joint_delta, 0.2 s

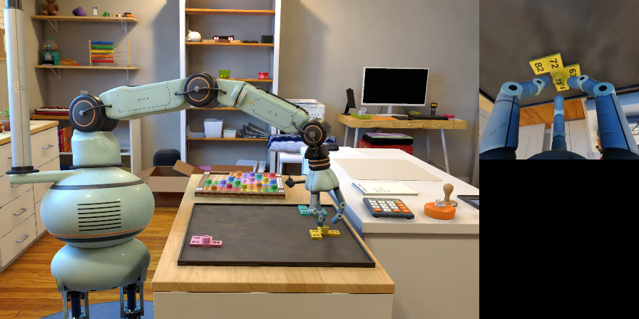R joints 124 77 42 10 58 -65, -456 -611 773, -9 -14 -99, 46 -89 8, 31, tips 0 -24 146, 20 12 146, -21 12 146. Torso joints 191. Base. Camera -1521 -6 1197, 93 -30 -21, -30 -95 2

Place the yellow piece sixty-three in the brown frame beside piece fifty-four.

R498513499502488494492t500504500i497498500m503498500
